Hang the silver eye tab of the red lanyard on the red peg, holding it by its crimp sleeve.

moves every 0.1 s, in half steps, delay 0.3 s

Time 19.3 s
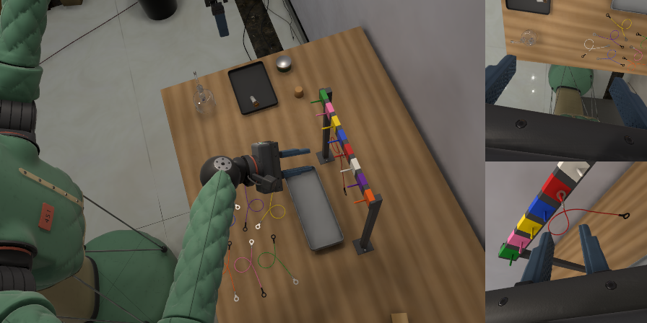C562 R505748378588536530503559419031e431696241 L460698448500600500518500402110e355664516

hold
hold
hold
hold
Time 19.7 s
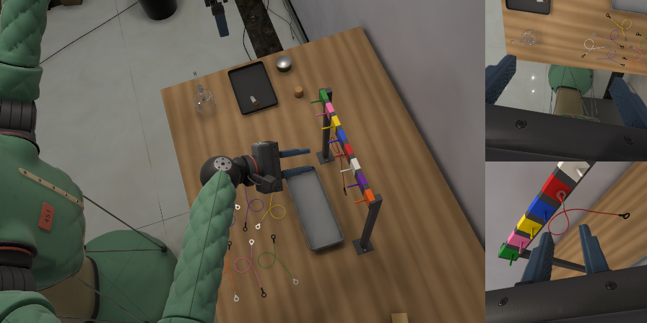C562 R505748378588536530503559419031e431696241 L460698448500600500518500402110e355664516

done
